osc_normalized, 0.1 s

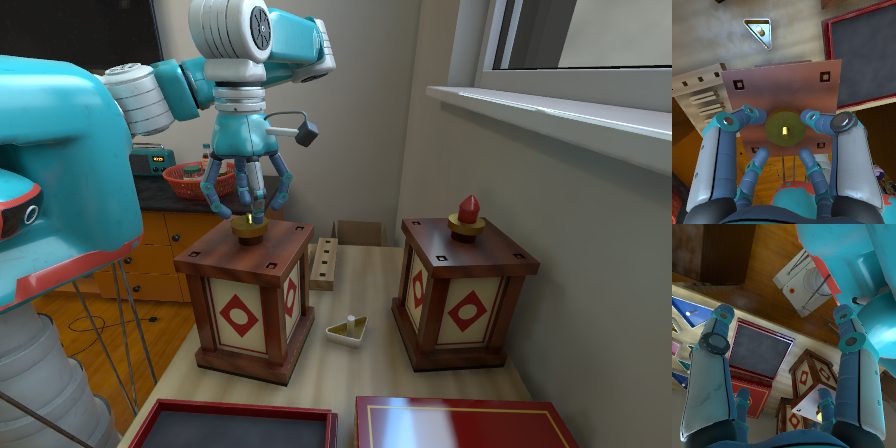R 245 -66 343, 0 0 -100, -9 100 0, 126, tips 0 -73 123, 72 0 123, 0 72 123, -72 0 123. L 335 239 254, 0 0 -100, 85 -53 0, 53, tips 0 33 123, 34 0 123, 0 -34 123, -34 0 123. Base. Camera 646 -58 427, -45 78 -43, 86 51 2

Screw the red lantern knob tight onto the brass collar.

[0.000, 0.000, 0.000, 0.000, 0.000, 0.000, -1.00, 0.000, 0.000, 0.000, 0.000, 0.000, 0.000, 0.000, 0.000, 0.000, 0.000, 0.000, 0.000, 0.034, 0.068, 0.013, 0.006, 0.000, 0.096, 0.36, 0.000, -0.041, -0.012, -0.057, 0.000, -0.018, 0.000, 0.064, -0.018, 0.063, 0.000, -0.018, 0.000, 0.000, 0.000]
